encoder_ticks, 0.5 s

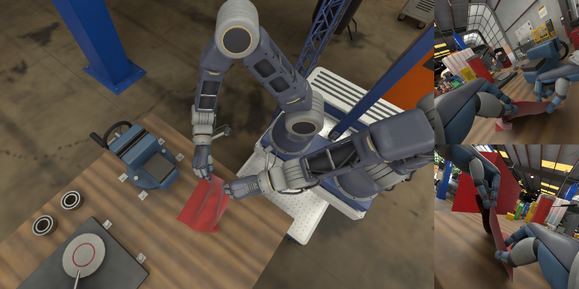R joints 64 38 11 134 80 63 -137, 527 -264 918, 22 61 -76, 89 19 41, 0, tips 12 30 104, 13 47 106, 5 36 62, -9 34 56. L joints -18 18 24 142 1 -40 18, 535 -193 990, 13 -50 -85, -87 35 -34, 0, tips 12 -32 106, 14 -43 106, 5 -38 53, -8 -36 47. Torso joints 518. Camera 723 -105 1664, -37 -26 -89, -62 78 3
2775,2479,2171,3570,2958,2770,488,0,12,30,104,13,47,106,5,36,62,-9,34,56,1838,2250,2319,3661,2063,1596,2247,0,12,-32,106,14,-43,106,5,-38,53,-8,-36,47,518

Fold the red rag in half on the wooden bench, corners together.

2775,2479,2171,3570,2958,2770,488,0,12,38,105,15,40,105,6,36,62,-9,33,55,1838,2251,2319,3662,2063,1595,2247,0,13,-47,101,16,-31,101,5,-37,53,-8,-36,47,518
